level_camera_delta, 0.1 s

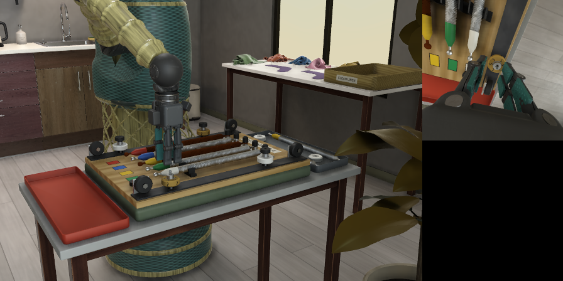R -119 401 1179, -1 100 1, 54 1 -84, 35. Base. Camera 556, 0 29 96, 100 1 0

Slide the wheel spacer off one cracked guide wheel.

R516515497500500499500 B500500500
